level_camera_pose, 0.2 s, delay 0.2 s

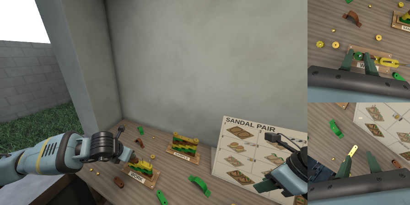R 345 369 179, -9 97 24, 93 0 36, 40. L -121 445 346, 23 84 49, 90 0 -43, 29. Base. Camera 548, 0 43 90, 100 0 0
R586592295491597524593500536040 L470611337523584549590500457029 B500500500

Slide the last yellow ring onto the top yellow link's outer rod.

L470604337
